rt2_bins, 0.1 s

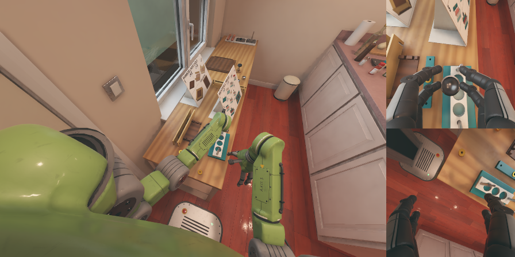R 378 -95 991, 2 12 -99, 85 53 8, 126, tips 18 -74 147, 18 74 147, -18 74 147, -18 -74 147. L 636 50 938, 55 3 -83, 4 -100 0, 32, tips 18 24 147, 18 -24 147, -18 -26 147, -18 26 147. Base. Camera 101 26 1613, 55 22 -81, 37 -93 0

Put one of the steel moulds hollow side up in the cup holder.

0 128 128 128 128 128 128 0 128 128 128 128 128 128 128 128 128 128 128 128 128 122 116 128 127 123 189 128 128 128 128 128 128 128 128 128 128 128 128 128 128 128
